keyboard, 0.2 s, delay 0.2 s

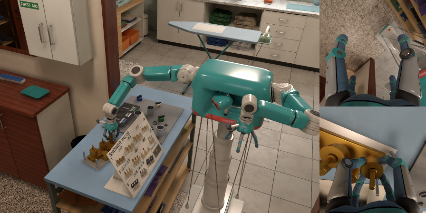R -278 1275 1556, -1 100 -1, 87 1 49, 42, tips 0 -27 124, 27 0 124, 0 28 124, -28 0 124. L 415 958 1155, 0 100 0, -91 0 41, 126, tips 0 73 123, 73 0 123, 0 -73 123, -73 0 123. Base. Camera 1348, 1 55 83, 100 -2 0

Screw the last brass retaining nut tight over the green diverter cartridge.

R> d1 s1 e7 x18 thumb 0 11 -5 index -14 0 -7 middle 0 -14 -6 ring 15 0 -7
